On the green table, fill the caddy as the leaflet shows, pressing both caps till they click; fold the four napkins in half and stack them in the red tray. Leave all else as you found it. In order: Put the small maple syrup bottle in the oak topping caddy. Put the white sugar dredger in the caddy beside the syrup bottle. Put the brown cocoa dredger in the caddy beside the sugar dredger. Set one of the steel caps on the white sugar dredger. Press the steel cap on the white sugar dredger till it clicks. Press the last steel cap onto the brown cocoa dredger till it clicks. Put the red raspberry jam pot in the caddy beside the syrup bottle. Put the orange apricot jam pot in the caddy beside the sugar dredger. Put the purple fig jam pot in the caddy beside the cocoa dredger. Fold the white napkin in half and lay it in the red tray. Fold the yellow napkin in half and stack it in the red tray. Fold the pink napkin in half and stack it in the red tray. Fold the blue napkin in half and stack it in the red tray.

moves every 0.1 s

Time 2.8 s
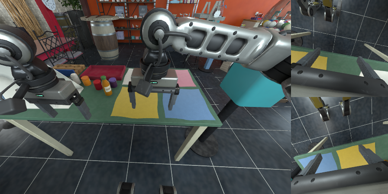C544 R503565305500600500400500508110e574522298 L435570300500600500400500508110e380497257 E504543

hold
E510497
E534490
E567481
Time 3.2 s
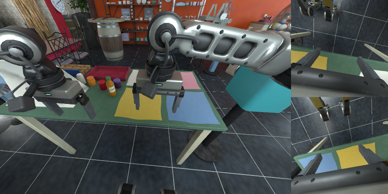C542 R509565304500600500401500515110e579522292 L440571304500600500401500515110e382498266 E508542

E599472
E620466
E626465
E614468
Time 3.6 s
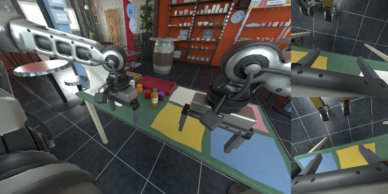C534 R543568288500600500420500560110e599525245 L483574321500600500420500560110e413501315 E536534

E586476
E550486
hold
hold
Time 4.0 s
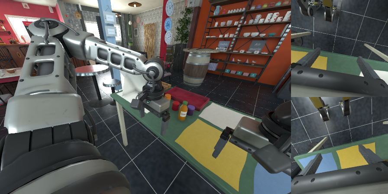C531 R555570276500600500436500577110e600527221 L504575321500600500436500577110e435502331 E550530

hold
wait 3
E498500
E484501
E461502
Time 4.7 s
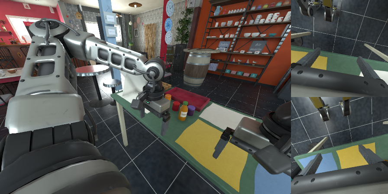C531 R554570277500600500435500576110e600527222 L503575321500600500435500576110e434502331 E549530

E432503
E403504
E377506
E356507
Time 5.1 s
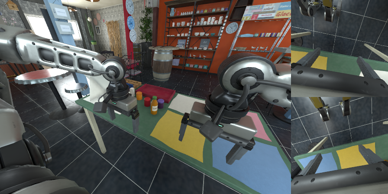C531 R538569291500600500416500555110e597526252 L476575319500600500416500554110e407502308 E532531

E341508
E332508
E331508
E338507
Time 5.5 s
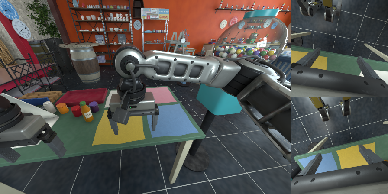C534 R482568302500600500402500480110e552525316 L418574279500600500402500480110e377501223 E488533

E351507
E371506
E395505
E425503
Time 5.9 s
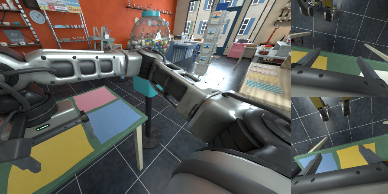C535 R446568284500600500426500433110e499525332 L403573232500600500426500432110e397500162 E457534

E456502
hold
hold
hold
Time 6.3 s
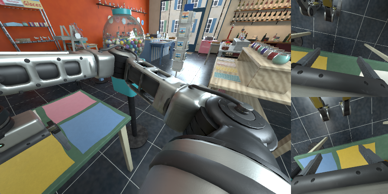C536 R436568273500600500441500419110e479525330 L405573213500600500441500419110e412500143 E445535

hold
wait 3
B500500503
B500500509
B500500517
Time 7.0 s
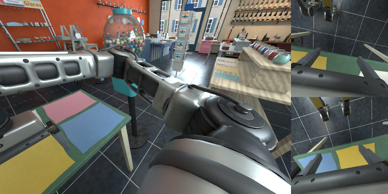C536 R436568273500600500442500419110e478525330 L405573212500600500442500419110e412500143 E445535

B500500524
B500500530
L500500499 B500500536
B500500542
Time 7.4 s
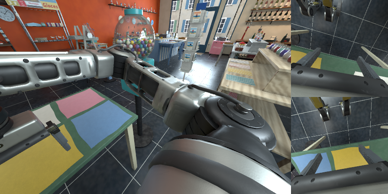C536 R436568273500600500442500419110e478525330 L405573212500600500442500419110e412500143 E445535

R500500499 B500500549
B500500554
B500500559
B500500564
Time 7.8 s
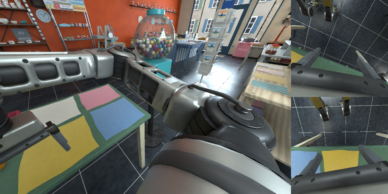C536 R436568273500600500442500419110e478525330 L405573212500600500442500419110e413500142 E445535

R499500500 B500500568
B500500572
B500500575
L500500499 B500500579
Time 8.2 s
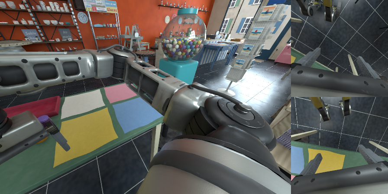C536 R436568273500600500442500419110e475525329 L405573212500600500442500419110e415500140 E445535

B500500581
B500500583
B500500584
B500500585
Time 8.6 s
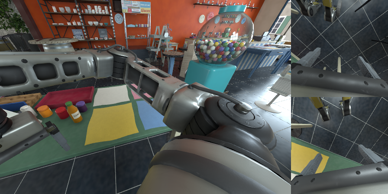C536 R436568273500600500442500419110e478525330 L405573212500600500442500419110e413501142 E445535

B500500585
B500500584
B500500583
B500500582
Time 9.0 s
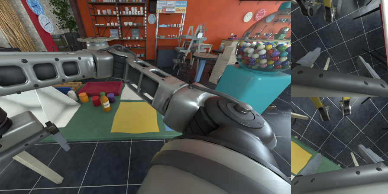C536 R436568273500600500442500419110e478525330 L405573212500600500442500419110e413501142 E445535

B500500580
B500500577
B500500574
B500500571
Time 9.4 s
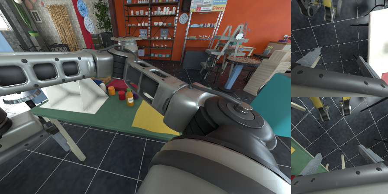C536 R436568273500600500442500419110e478525330 L405573212500600500442500419110e413501142 E445535

B500500567
B500500562
B500500557
L500500501 B500500551
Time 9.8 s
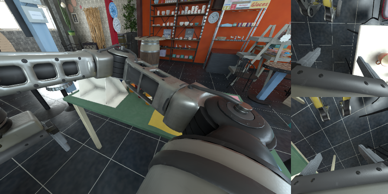C536 R436568273500600500442500419110e478525330 L405573212500600500442500419110e413501142 E445535

B500500546
B500500540
R501500500 B500500534
B500500527
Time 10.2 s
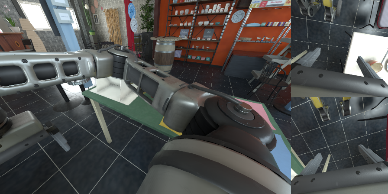C536 R436568273500600500442500419110e478525330 L405573212500600500442500419110e413500143 E445535

B500500521
B500500514
R500500501 L500500501 B500500507
hold
